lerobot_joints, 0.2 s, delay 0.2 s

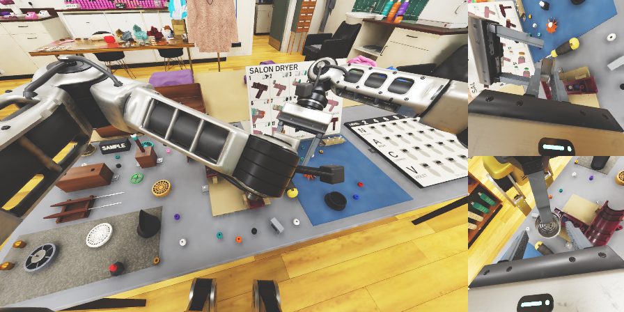R joints 88 37 -92 80 -48 100 -105, 397 -130 162, -61 35 -71, 50 87 0, 75. L joints 92 6 -96 122 -137 84 3, 366 -105 162, 61 -35 -71, -63 33 -70, 21. Torso joints 382. Base. Head 1 47. Camera 120 2 453, 68 2 -73, 2 -100 0
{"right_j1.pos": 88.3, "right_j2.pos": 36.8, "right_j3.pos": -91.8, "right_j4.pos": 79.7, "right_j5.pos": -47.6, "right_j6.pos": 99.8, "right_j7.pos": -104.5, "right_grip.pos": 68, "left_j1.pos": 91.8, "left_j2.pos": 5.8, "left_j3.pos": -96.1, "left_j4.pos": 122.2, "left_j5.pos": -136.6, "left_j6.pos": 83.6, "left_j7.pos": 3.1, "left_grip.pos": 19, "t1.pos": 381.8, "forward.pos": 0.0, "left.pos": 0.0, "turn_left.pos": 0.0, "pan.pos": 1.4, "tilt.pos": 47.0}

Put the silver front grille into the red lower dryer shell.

{"right_j1.pos": 90.1, "right_j2.pos": 35.3, "right_j3.pos": -90.7, "right_j4.pos": 73.8, "right_j5.pos": -46.9, "right_j6.pos": 104.5, "right_j7.pos": -106.1, "right_grip.pos": 68, "left_j1.pos": 86.0, "left_j2.pos": 19.6, "left_j3.pos": -89.9, "left_j4.pos": 126.7, "left_j5.pos": -129.8, "left_j6.pos": 83.8, "left_j7.pos": 14.0, "left_grip.pos": 12, "t1.pos": 381.8, "forward.pos": -0.1, "left.pos": 0.0, "turn_left.pos": 0.0, "pan.pos": 1.4, "tilt.pos": 47.0}
